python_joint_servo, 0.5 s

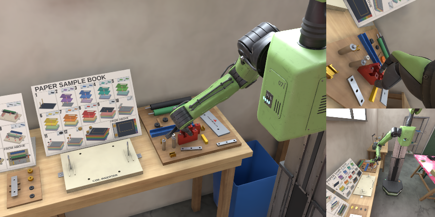R joints -31 41 105 -104 88, 145 -479 81, -51 -7 -86, 7 -100 4, 15, tips 15 25 125, 15 67 125, 6 44 74, -10 40 66. Torso joints 879. Base. Camera 636 613 1052, -27 -77 -58, -94 34 -1
arm.servo_j([-0.534, 0.713, 1.835, -1.814, 1.534])
arm.gripper.move(0.015)
arm.move_thumb(0.015, 0.025, 0.125)
arm.move_index(0.015, 0.067, 0.125)
arm.move_middle(0.006, 0.044, 0.074)
arm.move_ring(-0.010, 0.040, 0.066)
torso.move(0.879)
base.move(0.000, 0.000, 0.000)

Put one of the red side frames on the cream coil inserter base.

arm.servo_j([-0.510, 0.681, 1.763, -1.746, 1.515])
arm.gripper.move(0.016)
arm.move_index(0.015, 0.068, 0.126)
arm.move_middle(0.006, 0.043, 0.074)
arm.move_ring(-0.010, 0.040, 0.067)
